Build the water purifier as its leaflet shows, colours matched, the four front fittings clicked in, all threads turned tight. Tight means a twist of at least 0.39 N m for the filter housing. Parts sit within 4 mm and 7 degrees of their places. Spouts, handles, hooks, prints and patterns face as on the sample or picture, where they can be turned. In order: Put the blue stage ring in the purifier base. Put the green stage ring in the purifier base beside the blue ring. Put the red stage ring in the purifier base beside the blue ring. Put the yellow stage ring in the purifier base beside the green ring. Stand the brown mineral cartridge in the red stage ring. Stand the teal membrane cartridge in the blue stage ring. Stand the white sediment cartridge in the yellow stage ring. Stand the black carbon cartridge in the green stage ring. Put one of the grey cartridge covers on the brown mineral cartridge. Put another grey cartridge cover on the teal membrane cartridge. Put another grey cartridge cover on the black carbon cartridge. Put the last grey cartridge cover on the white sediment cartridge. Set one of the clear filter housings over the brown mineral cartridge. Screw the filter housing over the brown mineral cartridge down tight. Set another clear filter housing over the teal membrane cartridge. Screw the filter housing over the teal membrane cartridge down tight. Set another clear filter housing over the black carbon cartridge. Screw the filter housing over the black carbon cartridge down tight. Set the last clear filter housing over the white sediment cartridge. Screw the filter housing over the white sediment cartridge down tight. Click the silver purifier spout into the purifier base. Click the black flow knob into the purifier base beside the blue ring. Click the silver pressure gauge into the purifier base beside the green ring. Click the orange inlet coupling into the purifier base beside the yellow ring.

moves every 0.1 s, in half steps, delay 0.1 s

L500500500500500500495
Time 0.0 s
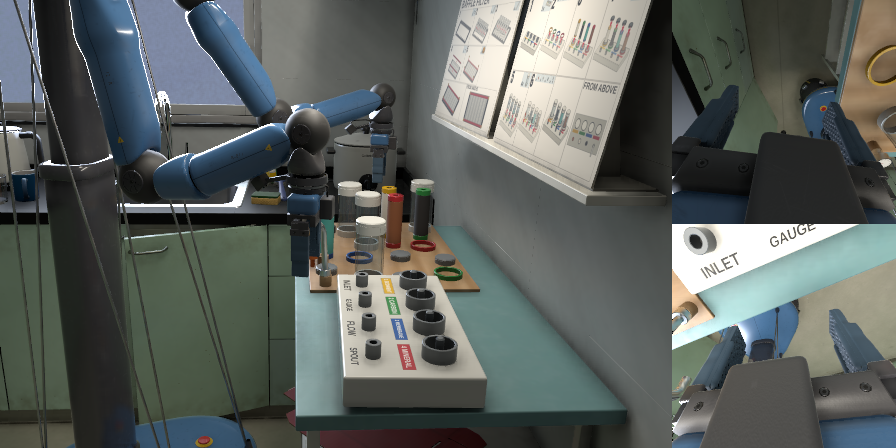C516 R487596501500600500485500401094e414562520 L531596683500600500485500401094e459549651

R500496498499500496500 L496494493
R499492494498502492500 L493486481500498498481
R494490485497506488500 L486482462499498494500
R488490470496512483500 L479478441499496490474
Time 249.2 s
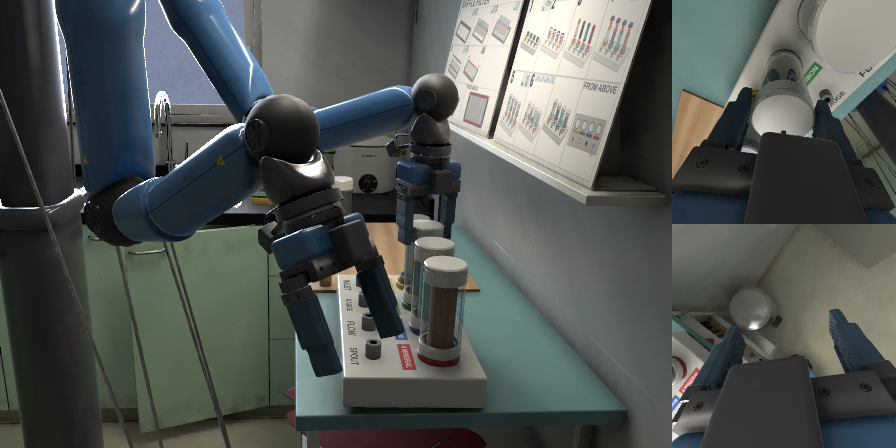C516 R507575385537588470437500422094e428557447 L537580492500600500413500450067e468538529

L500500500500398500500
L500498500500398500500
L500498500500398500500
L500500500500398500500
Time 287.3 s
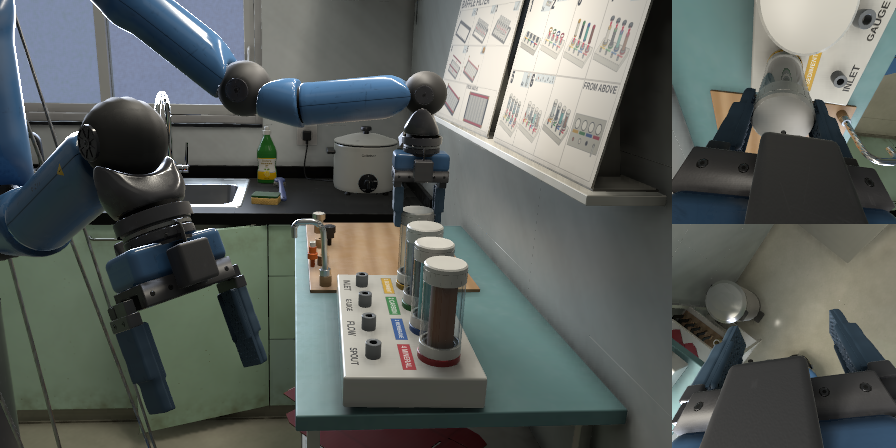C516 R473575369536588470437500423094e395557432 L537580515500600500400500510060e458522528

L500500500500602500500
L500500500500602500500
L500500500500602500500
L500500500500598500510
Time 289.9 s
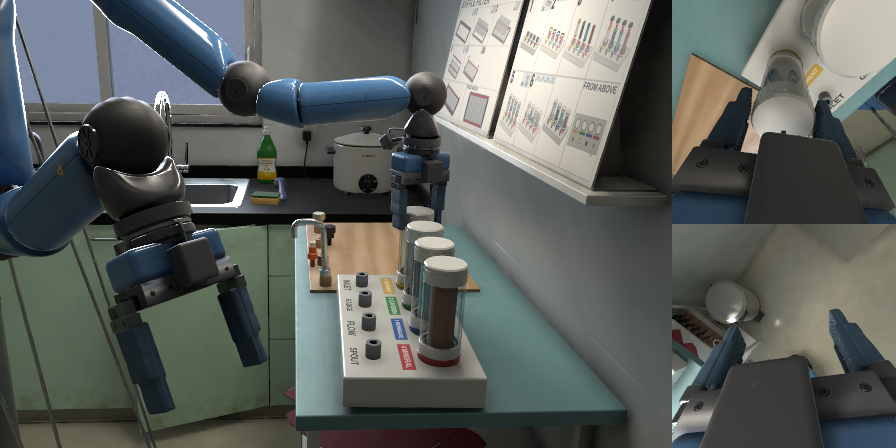C516 R473575369536588470437500423094e395557432 L537581515500600500415500447067e458522528

L500500500500400500500
L500500500500398500500
L500500500500398500500
L500498500500398500500
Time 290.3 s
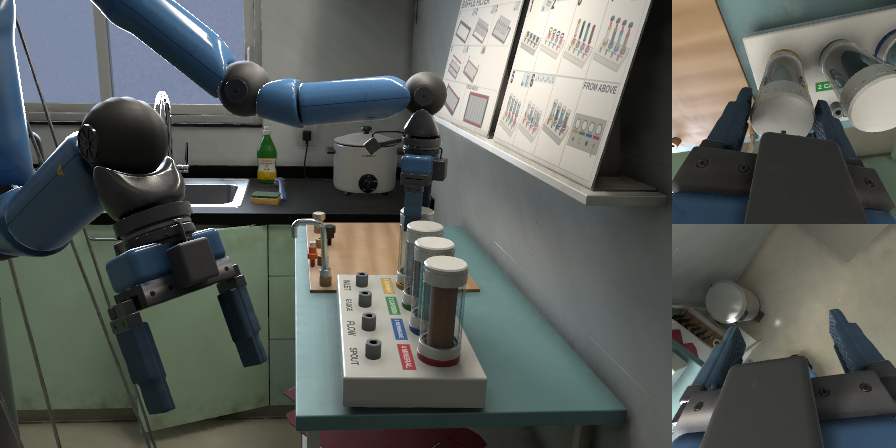C516 R473575369536588470437500423094e395557432 L537581515500600500477500403067e458522528

L498498500500398500500
L498500500500398500500
L500500500500398500500
L500498502500398500500
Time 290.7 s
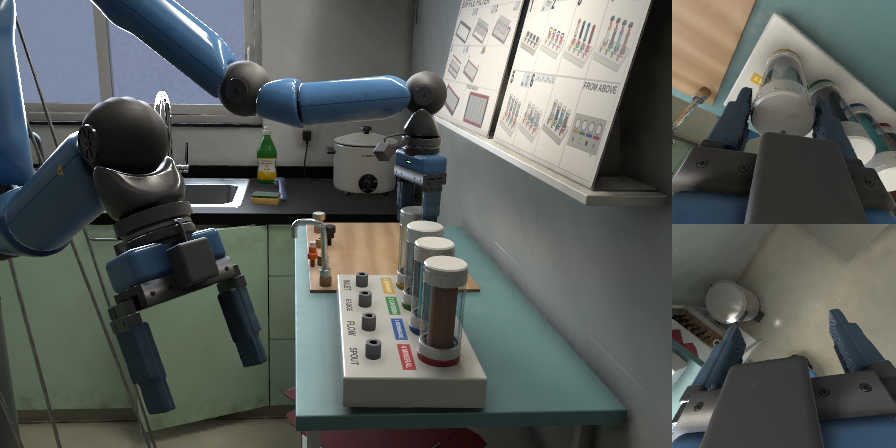C516 R473575369536588470437500423094e395557432 L536581515500600500552500415067e458522528

L500500502500398498500
L500500500500398498500
L500500500500398500500
L500498500500400500500
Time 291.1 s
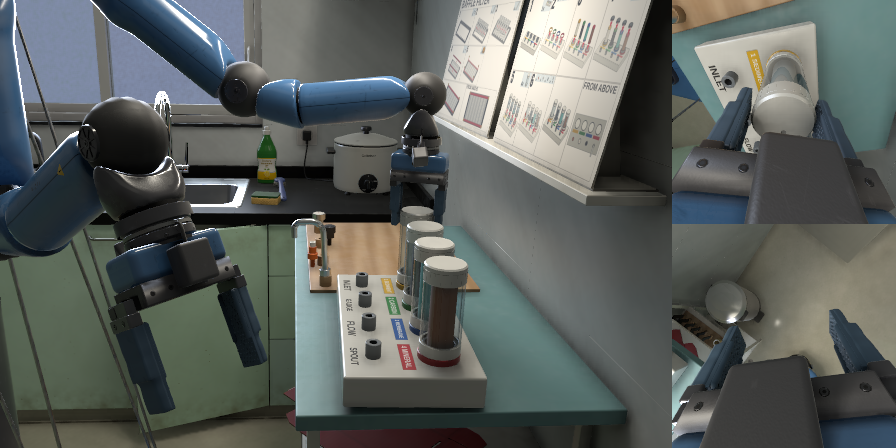C516 R473575369536588470437500423094e395557432 L537581515500600500597500477067e458522528

L500498500500400500500
L498500500500398500500
L500500500500398500500
L500500500500402500482
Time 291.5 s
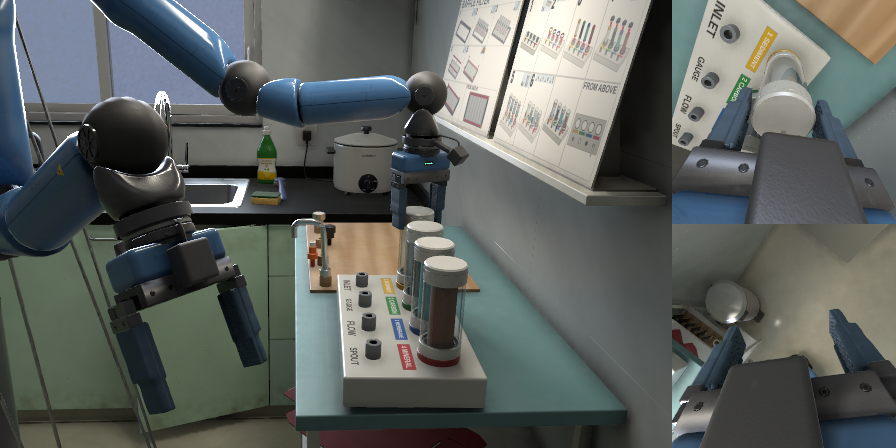C516 R473575369536588470437500423094e395557432 L537580515500600500586500551067e458522528

L500498500500420498500
L498500500500442500500
L498500500500468500500
hold
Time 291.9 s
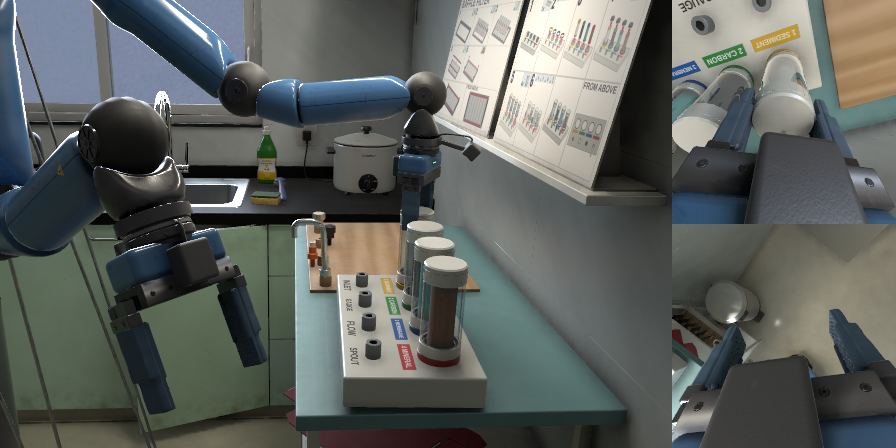C516 R473575369536588470437500423094e395557432 L537581515500600500541500591060e458522528

hold
hold
hold
L500500500500524500500
L500500500500550500500
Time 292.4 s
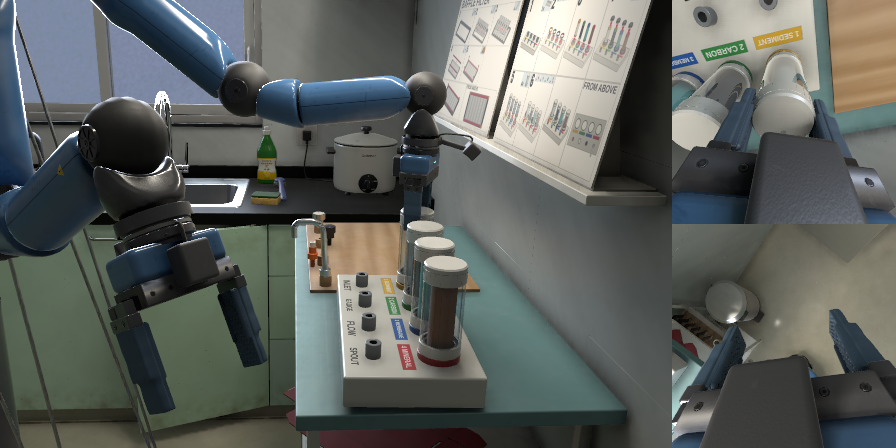C516 R473575369536588470437500423094e395557432 L537581515500600500539500592060e458522528

L500500500500574500500
L500500500500594500500
L500500500500604500500
L500500500500606500500
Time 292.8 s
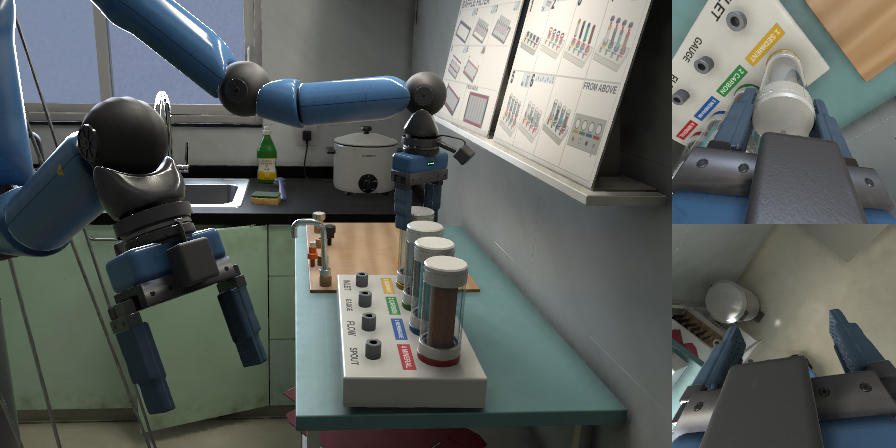C516 R473575369536588470437500423094e395557432 L537581515500600500585500553060e458522528

L500500500500606500500
L500500500500600500500
L500500500500576500500
L500500500500550500500
